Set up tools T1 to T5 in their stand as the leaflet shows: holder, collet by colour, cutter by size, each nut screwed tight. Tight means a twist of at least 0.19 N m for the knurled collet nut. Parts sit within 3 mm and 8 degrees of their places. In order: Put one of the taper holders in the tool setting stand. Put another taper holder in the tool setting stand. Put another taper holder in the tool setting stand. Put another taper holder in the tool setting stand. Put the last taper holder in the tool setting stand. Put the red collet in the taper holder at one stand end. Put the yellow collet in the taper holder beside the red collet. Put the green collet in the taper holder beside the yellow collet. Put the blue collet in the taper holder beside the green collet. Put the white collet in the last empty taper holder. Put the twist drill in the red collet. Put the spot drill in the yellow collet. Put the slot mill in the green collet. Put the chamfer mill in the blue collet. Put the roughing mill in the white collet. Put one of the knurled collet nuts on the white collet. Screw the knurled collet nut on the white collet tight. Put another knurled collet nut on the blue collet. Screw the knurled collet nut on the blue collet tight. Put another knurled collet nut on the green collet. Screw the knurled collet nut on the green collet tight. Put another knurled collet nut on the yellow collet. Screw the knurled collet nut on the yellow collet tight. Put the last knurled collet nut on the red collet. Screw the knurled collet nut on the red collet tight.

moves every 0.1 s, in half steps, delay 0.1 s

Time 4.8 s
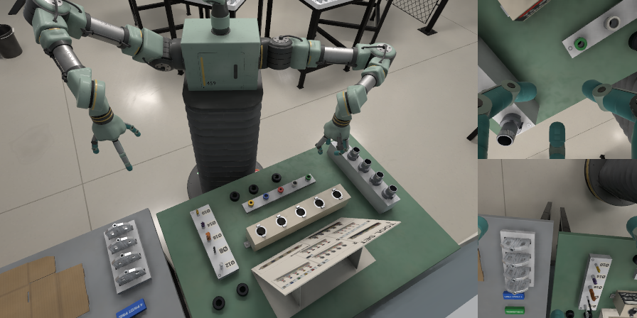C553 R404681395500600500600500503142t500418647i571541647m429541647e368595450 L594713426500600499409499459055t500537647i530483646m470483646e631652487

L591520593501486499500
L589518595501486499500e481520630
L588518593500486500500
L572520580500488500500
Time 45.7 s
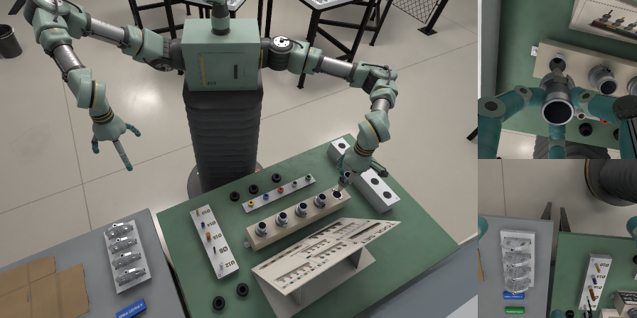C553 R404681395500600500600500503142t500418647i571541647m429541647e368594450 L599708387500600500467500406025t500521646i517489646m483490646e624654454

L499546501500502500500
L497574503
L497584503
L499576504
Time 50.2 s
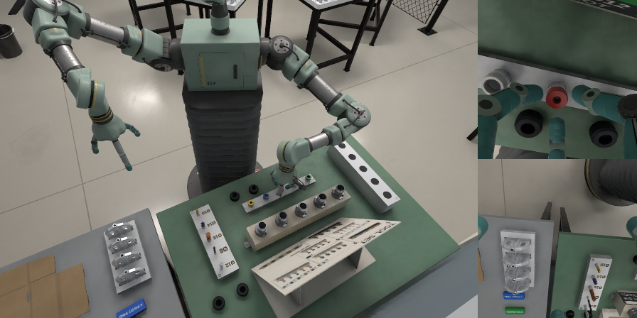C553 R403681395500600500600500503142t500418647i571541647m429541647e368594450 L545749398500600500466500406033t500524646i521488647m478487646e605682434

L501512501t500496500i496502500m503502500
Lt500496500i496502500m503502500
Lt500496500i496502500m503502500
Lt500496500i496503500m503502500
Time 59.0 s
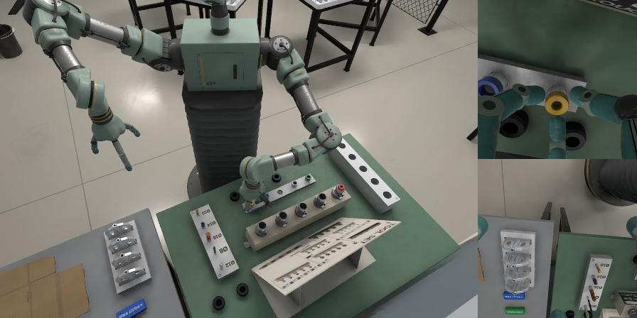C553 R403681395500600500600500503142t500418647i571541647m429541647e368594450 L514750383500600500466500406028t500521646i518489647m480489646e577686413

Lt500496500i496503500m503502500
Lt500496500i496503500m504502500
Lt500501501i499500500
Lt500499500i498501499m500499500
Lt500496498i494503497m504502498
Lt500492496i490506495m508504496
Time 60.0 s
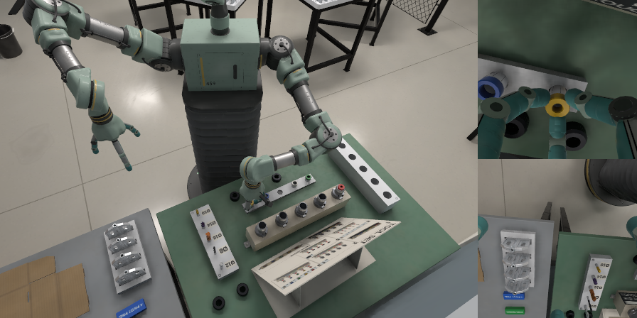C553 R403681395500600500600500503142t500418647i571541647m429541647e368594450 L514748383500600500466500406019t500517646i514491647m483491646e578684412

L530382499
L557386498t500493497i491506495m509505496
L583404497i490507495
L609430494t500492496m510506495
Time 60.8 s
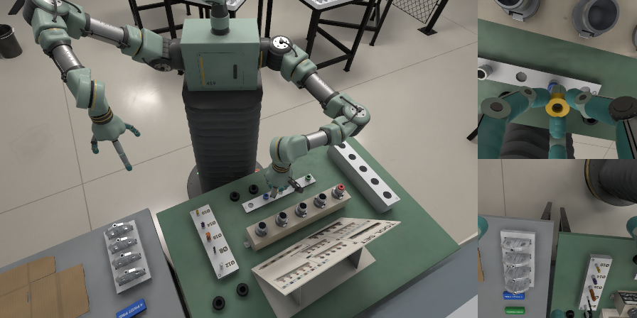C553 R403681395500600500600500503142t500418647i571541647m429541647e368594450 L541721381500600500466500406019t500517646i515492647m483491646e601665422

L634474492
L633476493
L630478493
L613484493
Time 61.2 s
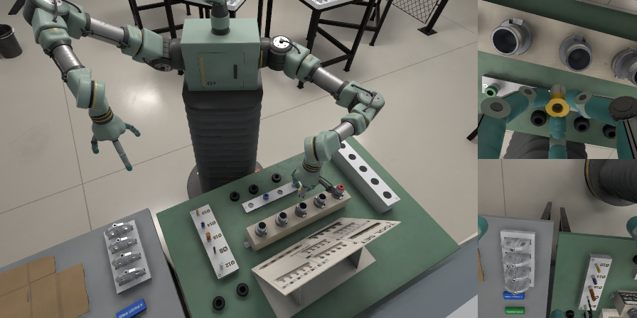C553 R403681395500600500600500503142t500418647i571541647m429541647e368594450 L565717379500600500466500406019t500517646i515492647m483491646e612660434

L591492496
L554498498
hold
hold
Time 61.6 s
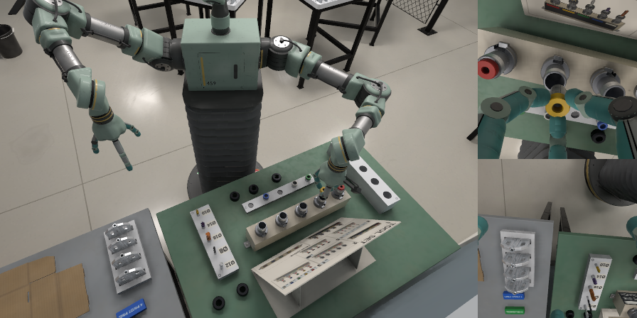C553 R404681395500600500600500503142t500418647i571541647m429541647e368594450 L580716378500600500466500406019t500517646i515492647m483491646e616658439

hold
hold
hold
hold
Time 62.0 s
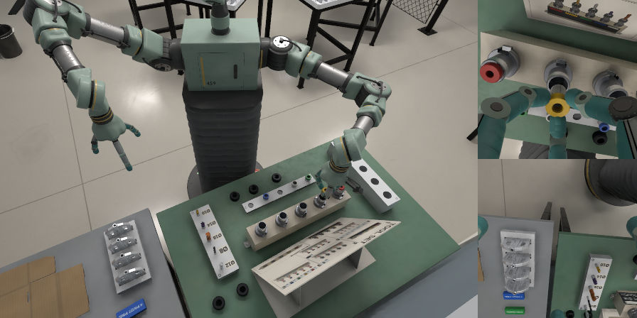C553 R404681395500600500600500503142t500418647i571541647m429541647e368594450 L580716378500600500466500406019t500517646i515492647m483491646e616658439

L497496503
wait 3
L497508503
L499520501
L500532503
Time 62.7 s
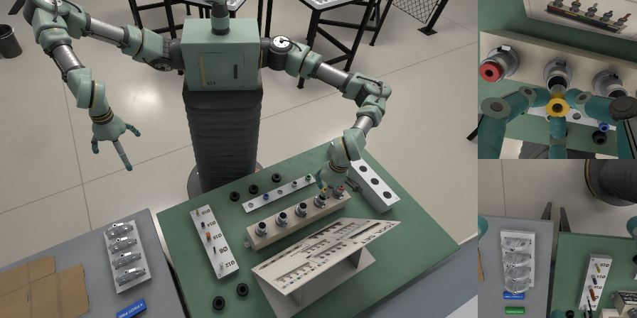C553 R403681395500600500600500503142t500418647i571541647m429541647e368594450 L579717378500600500466500406019t500517646i515492647m483491646e615659439

L500532503
L500532503
L499530501
L500520503
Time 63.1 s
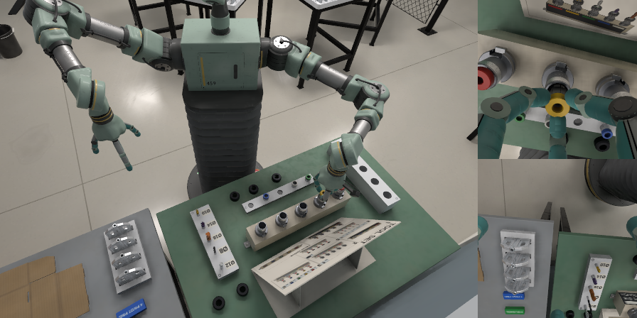C553 R404681395500600500600500503142t500418647i571541647m429541647e368594450 L579723378500600500466500406019t500517646i515492647m483491646e615662439

hold
L499500504
hold
hold
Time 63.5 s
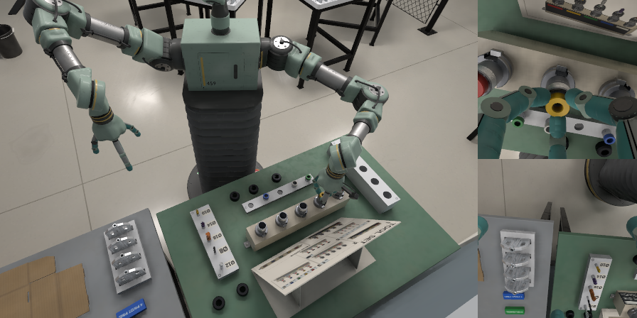C553 R404681395500600500600500503142t500418647i571541647m429541647e368594450 L579726378500600500466500406019t500518646i515492647m484491646e615663439

L499498501500498500500t500496499i494503498m505503498
L497492503t500499500i499500500m500500501
L498470507t500501500i501499500m499499500
L497448520t500502499i502499499m498499499
L495452549t500504499i503498499m497498499
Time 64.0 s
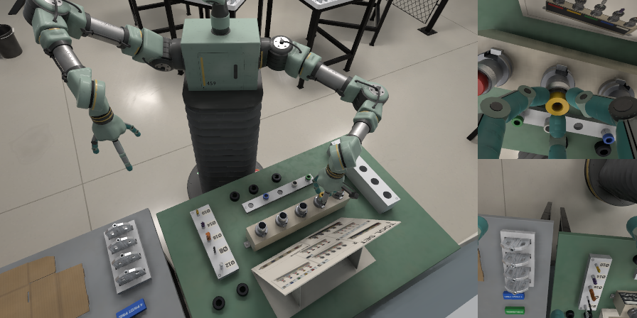C553 R404681395500600500600500503142t500418647i571541647m429541647e368594450 L579723378500600500467500406022t500519647i516491647m483490646e616661439

L492474583500502500500t500509500i509495500m492495500
L493506607t500508501i509495500m493496501
L491526614t500506501i506496500m495497501
L491542614
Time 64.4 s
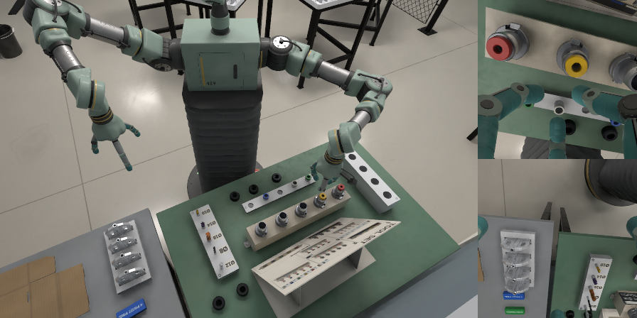C553 R403681395500600500600500503142t500418647i571541647m429541647e368594450 L578719390501600500466500406037t500527646i523487647m477487646e620659447

L490552607
L492570592
L493584573
L495588547
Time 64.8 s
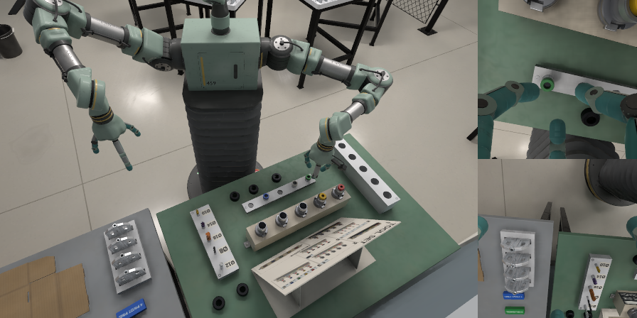C553 R404681395500600500600500503142t500418647i571541647m429541647e368594450 L577730410500600500466500406042t500529647i525486647m475486647e625663461

L497576525
L498550510
hold
hold
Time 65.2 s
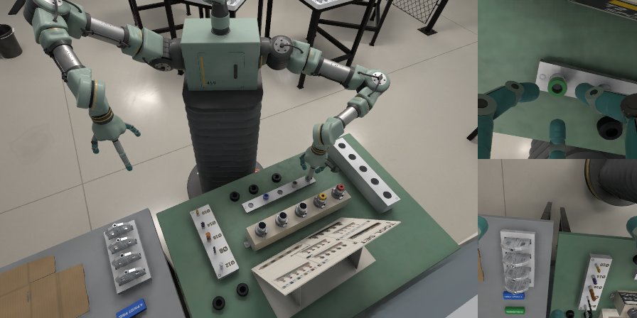C553 R404681395500600500600500503142t500418647i571541647m429541647e368594450 L576743414500600500466500406042t500529647i525486647m475486647e625667462

hold
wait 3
L500498500
hold
L500496500
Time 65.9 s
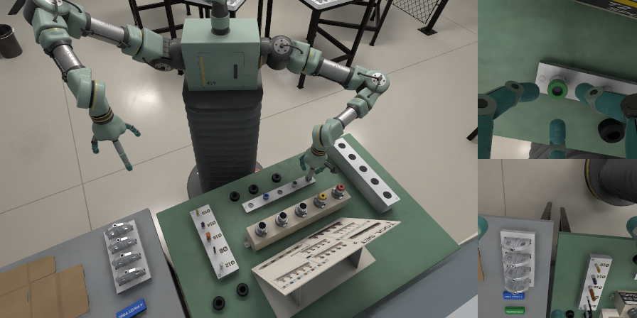C553 R404681395500600500600500503142t500418647i571541647m429541647e368594450 L576743414500600500466500406042t500529647i525486647m475486647e625667462

hold
hold
L500498503
L500500503t500495500i496502500m504502500
L500514503t500494500
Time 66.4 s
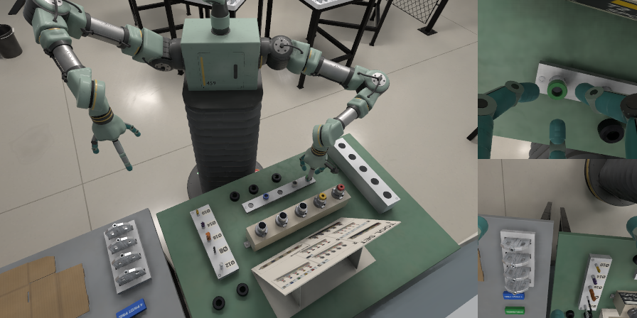C553 R403681395500600500600500503142t500418647i571541647m429541647e368594450 L577743414500600500466500406040t500528647i525486647m476486647e625667462

L500528503t500494500i496502500m504502500
L499536501t500494500i496502500m504502500
L499536501t500494500i496502500m504502500
L499524501t500494500i496502500m504503500
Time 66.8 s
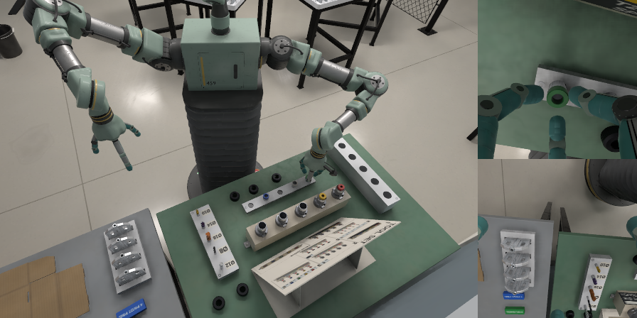C553 R404681395500600500600500503142t500418647i571541647m429541647e368594450 L577749414500600500466500406027t500520647i520488647m481489647e624669461

Lt500494500i496503500m504503500
L500502503t500500499i496503500m504503500
Li498501500m501500500
Lt500495498i496502498m505502498
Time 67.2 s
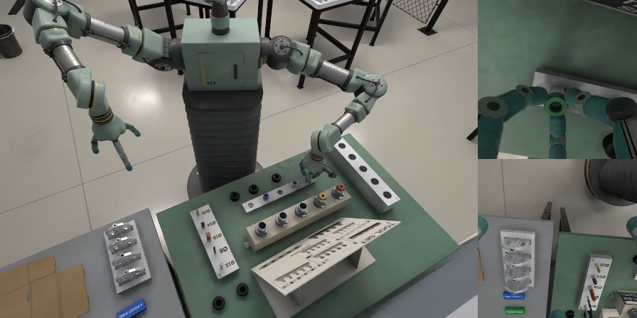C553 R403681395500600500600500503142t500418647i571541647m429541647e368594450 L577751414500600500466500406022t500518647i517491647m483491647e624670461

Lt500490497i492504496m508504496
Lt500488496i489506494m511506494
Lt500490496m511507494
hold
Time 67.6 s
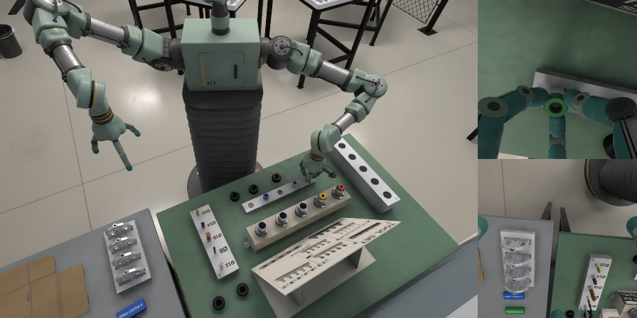C553 R403681395500600500600500503142t500418647i571541647m429541647e368594450 L577751414500600500466500406019t500516647i516490646m484491647e624670461

hold
hold
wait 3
L500466503
L500432503
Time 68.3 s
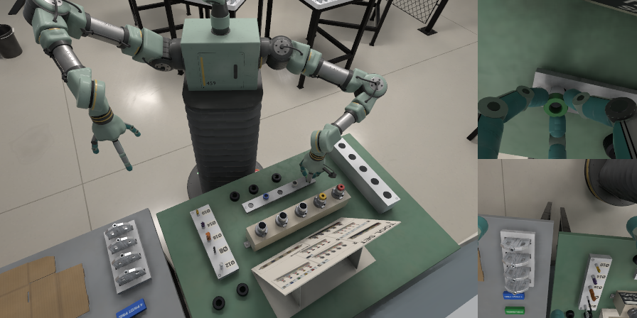C553 R403681395500600500600500503142t500418647i571541647m429541647e368594450 L577750414500600500466500406019t500516647i516490646m484491647e624670461

L499396499
L496378493
L488376470
L479386447
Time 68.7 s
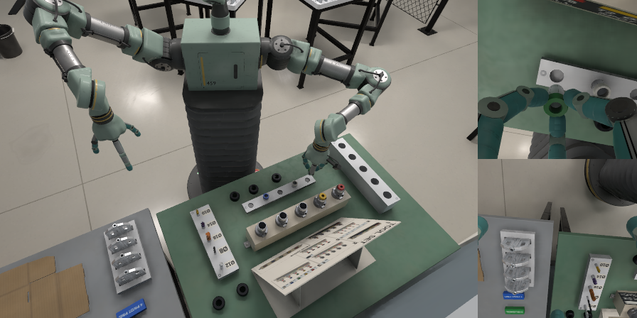C553 R404681395500600500600500503142t500418647i571541647m429541647e368594450 L576731412500600500466500406019t500516647i516490646m484491646e626663462

L469414416
L462440395
L456462383
L455474379
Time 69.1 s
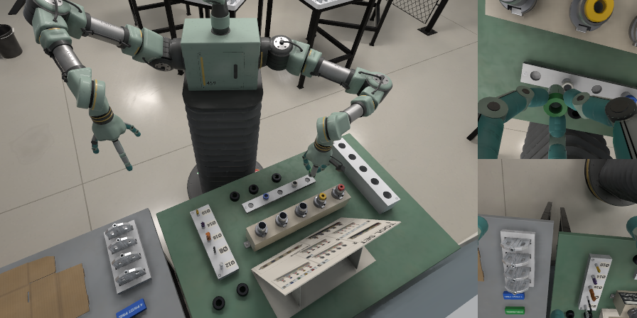C553 R404681395500600500600500503142t500418647i571541647m429541647e368594450 L570719396500600501466500406019t500516647i516490646m484491646e619661446

L455480379
L455482382i491507495m510508494
L462488398
L470496420
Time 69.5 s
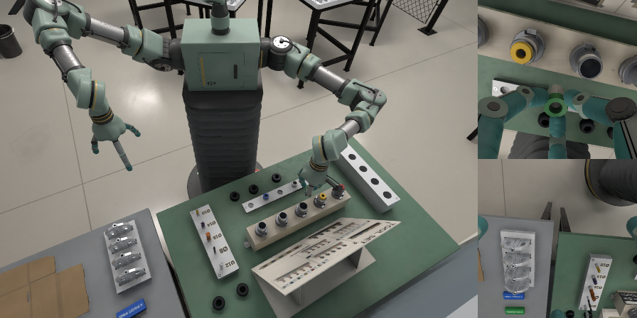C553 R403681395500600500600500503142t500418647i571541647m429541647e368594450 L562716375500600501466501406019t500516647i516491646m484491646e608660428

L484502455
hold
hold
hold
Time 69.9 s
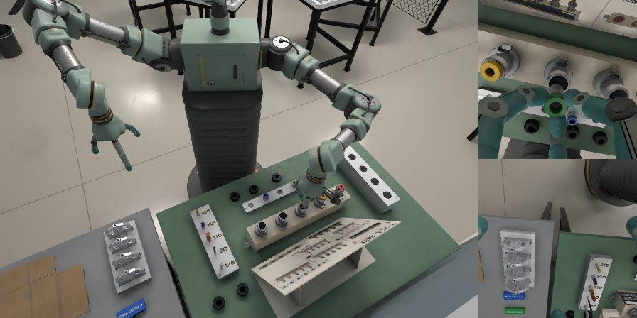C553 R403681395500600500600500503142t500418647i571541647m429541647e368594450 L560717369500600501466501406019t500516647i516491646m484491646e603660424

L500496503
L500498500
L500508500
L499520501
